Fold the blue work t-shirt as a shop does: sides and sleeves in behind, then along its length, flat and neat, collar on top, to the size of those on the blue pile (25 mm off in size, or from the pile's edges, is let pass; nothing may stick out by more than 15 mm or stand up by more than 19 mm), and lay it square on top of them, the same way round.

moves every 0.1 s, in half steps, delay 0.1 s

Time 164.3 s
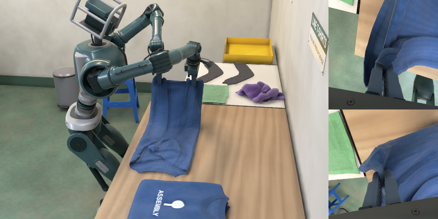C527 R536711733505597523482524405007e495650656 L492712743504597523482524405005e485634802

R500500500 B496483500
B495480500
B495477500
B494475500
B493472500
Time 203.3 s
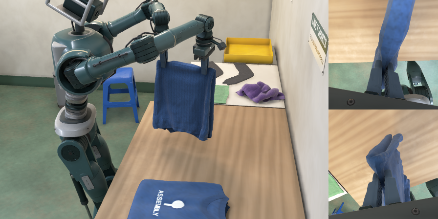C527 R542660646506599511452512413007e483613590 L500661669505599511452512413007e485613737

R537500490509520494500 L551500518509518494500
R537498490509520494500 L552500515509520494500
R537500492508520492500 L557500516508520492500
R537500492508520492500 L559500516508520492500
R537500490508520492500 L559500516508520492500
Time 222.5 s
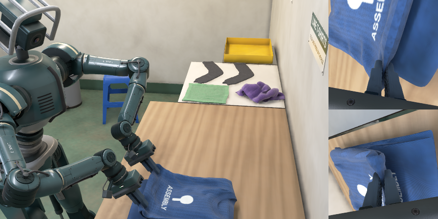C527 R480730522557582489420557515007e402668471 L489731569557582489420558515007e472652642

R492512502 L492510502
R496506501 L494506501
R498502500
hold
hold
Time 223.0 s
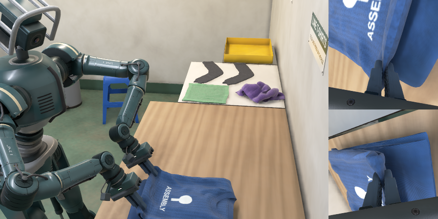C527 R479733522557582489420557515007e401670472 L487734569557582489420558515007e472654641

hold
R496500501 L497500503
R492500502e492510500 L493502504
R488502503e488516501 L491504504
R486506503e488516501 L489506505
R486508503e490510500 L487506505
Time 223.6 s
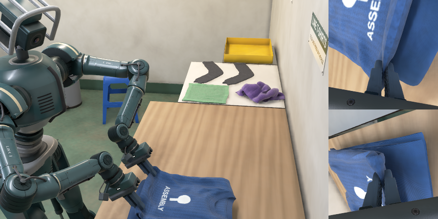C527 R477733523556582490420557515007e399672472 L486734570557582489420558515007e472654641

R486508503e492508500 L487508505
R488510503e492510502 L489510505
R490512502e490516502 L489512505
R492512502e491518504 L491512504
R492514502e491518504 L493514504
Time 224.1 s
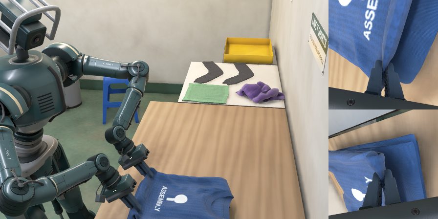C527 R474736524556582490420557515007e397675472 L483737571557582489420558515007e472656641

R494512501 L494512501
R496510501 L496510501
hold
R498502500 L500502502
hold
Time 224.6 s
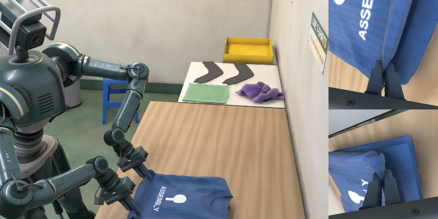C527 R473738524556582490420557515007e395678472 L482739571557582489420558515007e471658641

hold
R500500498500500500527 L500500500500500502527
hold
R500500500 L500500500
hold
hold
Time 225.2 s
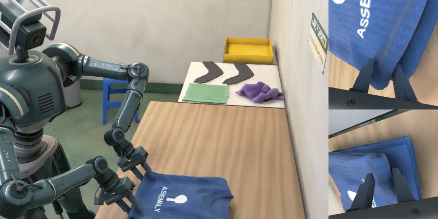C527 R473738524556582490420557515034e395678472 L482739571556582489419557515034e471658641

hold
R498500500
R492500502 L492500502
R486500503500500502500 L486500503
R480500504 L479500505502500502500
R476498503501500504500 L476498503501500504500
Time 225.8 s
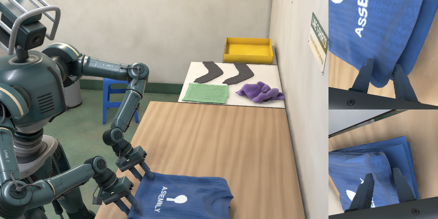C527 R471738525556582490419557515034e395678472 L480739572556582489419557515034e471658641

R472498504501500506500 L472498504501500506500
R469498507501500506500 L471498506501500506500
R467498507499500506500 L467498507501500506500
R465496508500500508500 L464494506502500508500
R465492508502500510500 L464490506502500510500
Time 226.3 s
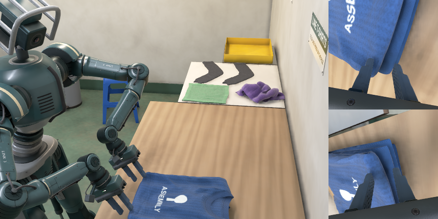C527 R463738526552585490417553515034e392678471 L472739573552585490417553516034e471658641

R465486508503500512500 L465486508503500512500e502486498
R466482505503500512500 L467484507503500512500e502486502
R473480506503500512500 L471480506502500510500e503486505
R477478505502500510500 L477478505502500510500
R480474504502500510500e505482493 L480474504502500510500
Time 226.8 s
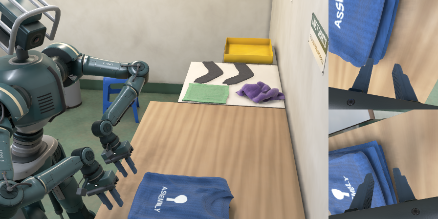C527 R455734528543590492412544517034e390676469 L463734575543590492412544517034e472656641

R482472504502500510500e507478492 L482474502502500510500
R484474503502500510500 L484472501502500510500
R488474503502500508500 L488474503502500508500
R492474500499500506500 L492474502501500506500
R494478501501500506500 L494476501501500506500
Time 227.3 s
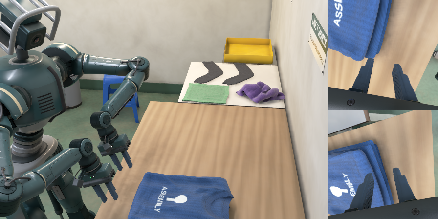C527 R451726528536593493409537517034e391671468 L459727576536593493409537517034e472652643

R496482501 L496480501
R498488500500500502500 L498490500500500502500
hold
hold
hold
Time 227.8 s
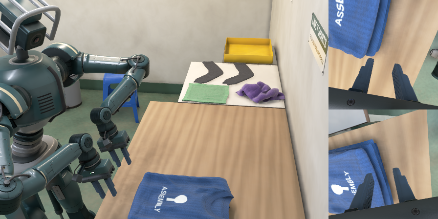C527 R450723529534594494408535517034e392670467 L459724576534594494408534518034e473650644

L500500500
hold
R498498498500500502504 L497496505500500502504
R495492497501500504500 L491490514501500504500
R490486494501500506509 L486484521501500506508
R489482494502500508500 L481482527502500508500
R486480493502498508506 L478480531502500508507
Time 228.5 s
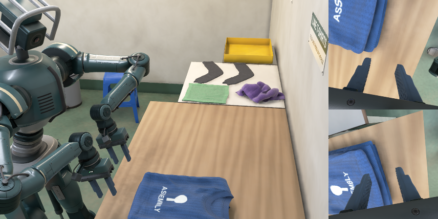C527 R448721528531595494407531518043e392669467 L457722579531595494407531518043e473649646

R486478491502498510500 L475478536502500510500
R484476491502500510508 L474474539502500510507
R484474491500500510500 L472472539503500512500
R484474491501500512507 L472472541503500512507
R483474489503500512500 L472474541503500512500
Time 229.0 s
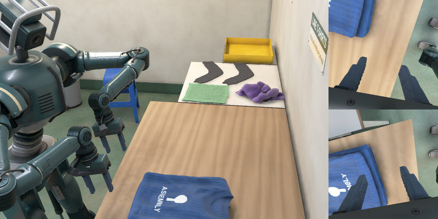C527 R444715525523597496404523518062e390665465 L450715588522597496404522518061e472645655

R483474489503500512506 L472474541502500510507
R481474490502500510500 L472474539502500510500
R484476491502500510506 L473476537502500510505e491482535
R486478493502500510500e497484495 L477478534502500510500e493480532
R488482492502500508504 L480480529502500510504
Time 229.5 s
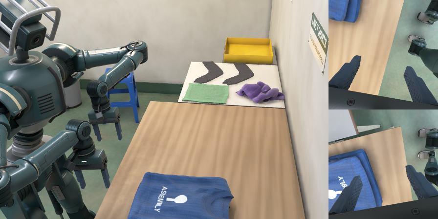C527 R440708523513599498403513518076e389661464 L443709598513599497403514518076e470642665

R490484492499500506500 L485482526502500508500
R493490495501500506500 L488490519
L494496510502500502500
hold
hold
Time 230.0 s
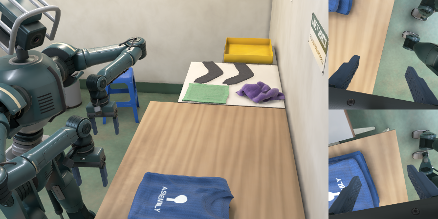C527 R438705522508600499402509518080e388659463 L440705603509600498402509518080e469639671

hold
hold
hold
hold
hold
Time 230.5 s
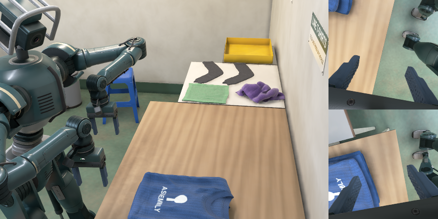C527 R439705522509600499402509518080e388659463 L440705603509600499402509518080e469639671

hold
hold
hold
hold
hold
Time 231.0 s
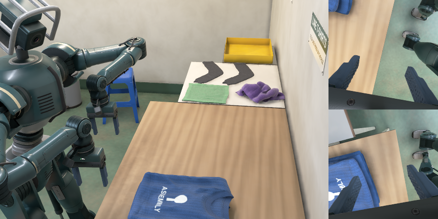C527 R439705522509600499402509518080e388659463 L440705603509600499402509518080e469639671

done
